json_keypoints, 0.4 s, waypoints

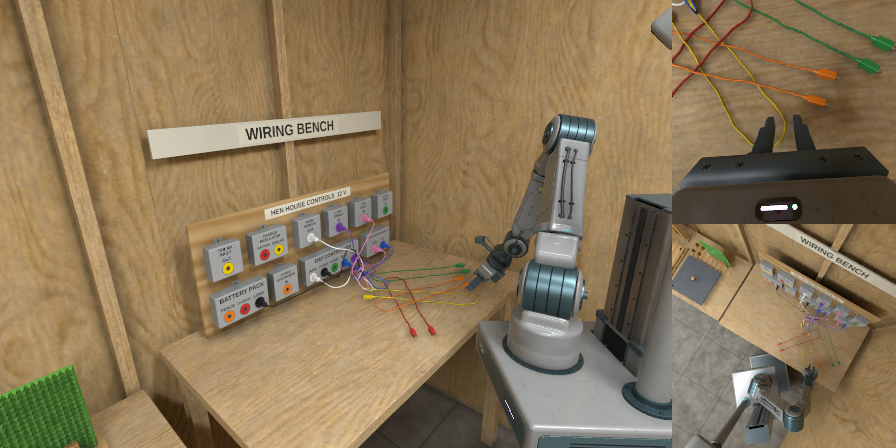R 105 -417 40, 44 -36 -82, -63 -77 0, 26. Base. Camera 445 765 658, 9 -95 -31, -100 -8 -5
{"arm": {"points": [52.2, -374.0, 139.1, 119.4, -399.7, 40.4, 90.5, -435.2, 40.6]}, "base": [0.0, 0.0, 0.000]}

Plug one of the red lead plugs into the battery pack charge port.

{"arm": {"points": [55.4, -373.1, 111.3, 121.5, -401.9, 12.7, 91.1, -436.0, 12.9]}, "base": [0.1, 0.0, 0.000]}
